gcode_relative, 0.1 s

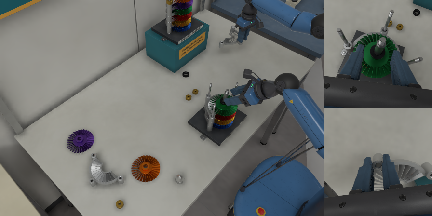R 615 -243 110, 0 0 -100, 19 98 0, 20. L 410 175 182, 70 13 -71, 18 -98 0, 49. Base. Camera 118 867 1004, 43 -45 -78, -73 -68 -1

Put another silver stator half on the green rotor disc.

T1 G91 G1 X-1.2 Y25.2 Z10.8 A0.0 B0.0 C8.9 S0.0
T2 G91 G1 X1.6 Y7.5 Z20.8 A0.0 B0.0 C1.5 S49.4
